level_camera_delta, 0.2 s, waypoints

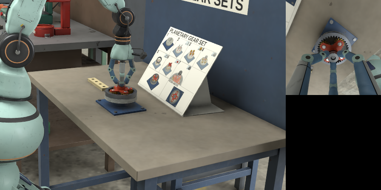R -57 514 1702, 1 100 0, -83 1 -56, 25, tips 0 -20 147, 17 10 147, -18 10 147. Base. Camera 619, 2 32 95, 100 -5 0

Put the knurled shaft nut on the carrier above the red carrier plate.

R499502500499461501504t500497500i503501500m498502500 B500500500
